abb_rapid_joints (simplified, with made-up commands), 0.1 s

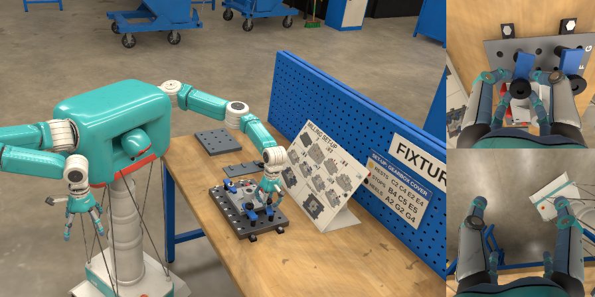R joints 124 101 -124 139 -79 73 133, 289 -360 166, -1 0 -100, -17 98 0, 126, tips 0 -73 123, 72 0 123, 0 72 123, -72 0 123. L joints 84 33 -76 47 -89 85 -45, 616 225 90, 0 0 -100, 26 -97 0, 42, tips 0 28 123, 27 0 124, 0 -28 123, -27 0 123. Torso joints 448. Base. Camera 1200 -866 1079, -51 68 -53, 77 63 6
T_ROB_R: MoveAbsJ [123.6,101.4,-124.0,139.4,-78.6,72.9,132.6], v10, fine, tool0;
T_ROB_R: g_MoveTo 126.1;
T_ROB_R: Set_thumb [0.0,-72.6,123.2];
T_ROB_R: Set_index [72.4,0.0,123.3];
T_ROB_R: Set_middle [0.0,72.4,123.3];
T_ROB_R: Set_ring [-72.4,0.0,123.3];
T_ROB_L: MoveAbsJ [83.7,33.3,-75.6,46.9,-89.0,85.4,-45.3], v10, fine, tool0;
T_ROB_L: g_MoveTo 41.8;
T_ROB_L: Set_thumb [0.0,27.5,123.2];
T_ROB_L: Set_index [27.4,0.0,123.5];
T_ROB_L: Set_middle [0.0,-27.6,123.2];
T_ROB_L: Set_ring [-27.0,0.0,123.1];
Set_torso [447.8];
Set_base [0.0,0.0,0.0];

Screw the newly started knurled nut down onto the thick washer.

T_ROB_R: Set_thumb [0.0,-72.5,123.2];
T_ROB_R: Set_index [72.3,0.0,123.3];
T_ROB_R: Set_middle [0.0,72.3,123.3];
T_ROB_R: Set_ring [-72.3,0.0,123.3];
T_ROB_L: MoveAbsJ [83.8,33.3,-75.7,46.9,-89.1,85.3,-44.2], v10, fine, tool0;
T_ROB_L: Set_index [27.3,0.0,123.6];
T_ROB_L: Set_middle [0.0,-27.5,123.2];
T_ROB_L: Set_ring [-26.9,0.0,123.2];
Set_base [0.0,0.1,0.0];
